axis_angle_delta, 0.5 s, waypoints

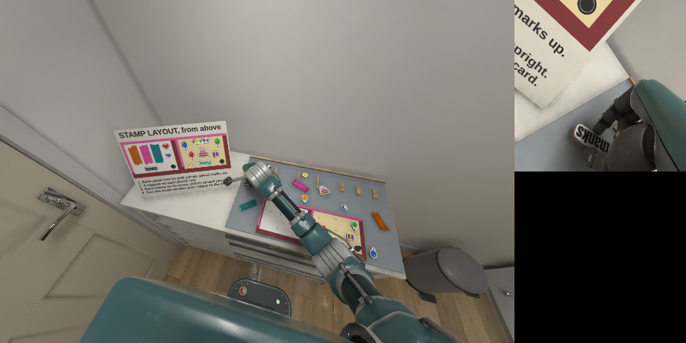R 515 152 49, 1 0 -100, 88 48 1, 7, tips 15 31 124, 16 61 125, 7 44 66, -10 41 58, -21 40 53. Base. Head 14 54. Camera 124 17 696, 57 14 -81, 24 -97 0

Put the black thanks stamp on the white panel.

position: -0.5 -0.5 1.3; rotation: 0.00 0.02 1.00 5.0; gripper: 0.0; thumb: 0.1 0.7 -0.2; index: 0.1 -0.6 -0.2; middle: 0.0 0.1 -0.3; ring: -0.1 0.1 -0.2; little: 0.0 0.1 -0.2
base: 0.0 0.0 0.0
